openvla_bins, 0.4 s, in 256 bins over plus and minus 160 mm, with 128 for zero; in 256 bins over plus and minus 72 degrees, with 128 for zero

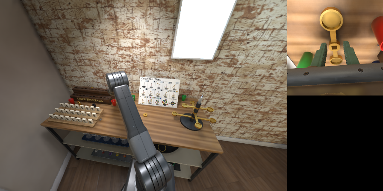R -220 60 1038, 3 60 80, -100 -4 7, 34. Base. Head 9 36. Camera 1487, 0 -81 -58

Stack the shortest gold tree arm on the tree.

130 129 128 128 128 128 80 128 128 128 128 128
